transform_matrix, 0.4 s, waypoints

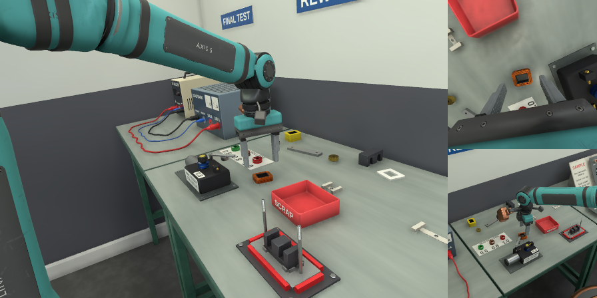R 630 76 63, 0 0 -100, -88 48 0, 69. Camera 129 -408 357, 58 74 -34, 75 -65 -12
matrix: -0.479 -0.878 -0.003 0.630 -0.878 0.479 -0.005 0.076 0.005 0.000 -1.000 0.063; gripper: 0.069

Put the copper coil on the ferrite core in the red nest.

matrix: -0.479 -0.878 0.000 0.635 -0.878 0.479 0.000 0.081 0.000 0.000 -1.000 0.040
